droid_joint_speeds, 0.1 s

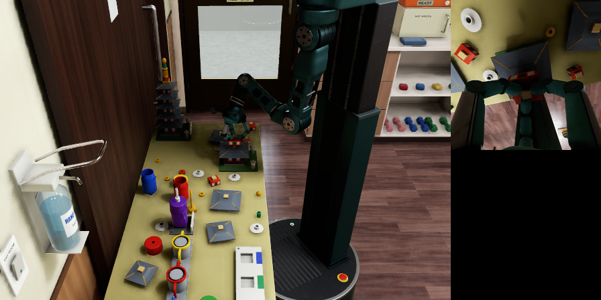R joints 74 0 112 42 -107 104, 225 -262 843, -1 0 -100, -96 -27 1, 17, tips 0 -17 135, 14 8 136, -15 9 136. Torso joints 716. Base. Camera 951 1019 1808, -39 -72 -57, -88 48 -1

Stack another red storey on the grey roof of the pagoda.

[-0.05, -0.01, -0.11, -0.08, 0.11, -0.05, 0.98, 0.000, 0.000, 0.000, 0.000, 0.000, 0.000, 0.000, 0.000, 0.000, 0.000, 0.000, 0.000, 0.00]
